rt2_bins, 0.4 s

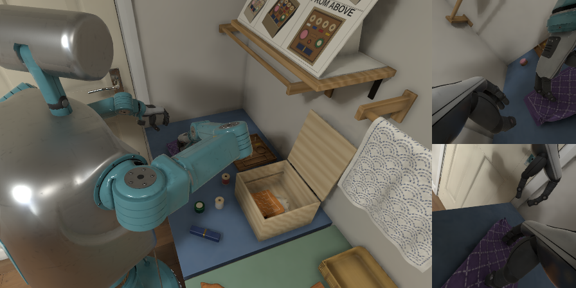R 496 79 16, 0 0 -100, 25 97 0, 76, tips 15 1 125, 21 92 126, 4 92 125. L 493 221 105, 18 -2 -98, -98 6 -18, 28, tips 15 -25 124, 21 -68 125, 4 -68 125. Base. Camera -71 -524 807, 59 46 -67, 62 -78 2

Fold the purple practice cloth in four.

0 128 128 124 128 128 128 53 128 128 128 128 128 128 128 128 128 128 128 128 128 128 128 182 128 128 128 128 128 128 128 128 128 128 128 128
